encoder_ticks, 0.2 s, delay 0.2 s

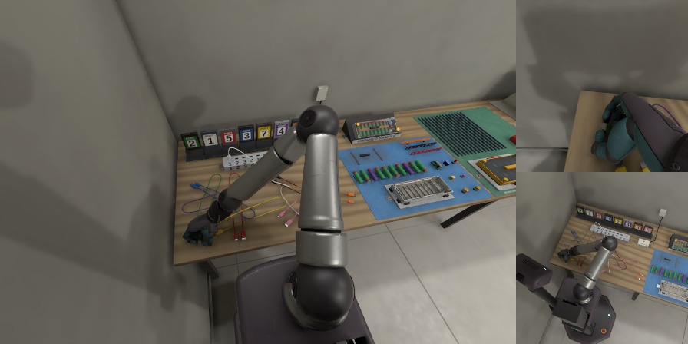R joints 14 67 48 118 6 5 -59, 306 301 -2, -40 14 -91, 33 95 0, 12, tips 17 27 106, 17 66 107, 6 43 74, -10 40 66, -21 39 60. Torso joints 684. Base. Camera 16 140 762, 60 -12 -79, -19 -98 0
2212,2814,2593,3386,2111,2111,1379,12,17,27,106,17,66,107,6,43,74,-10,40,66,-21,39,60,684,0,0,2048

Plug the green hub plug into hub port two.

2228,2816,2587,3344,2102,2161,1372,13,17,27,106,17,67,107,6,43,74,-10,40,66,-21,39,59,684,0,0,2048
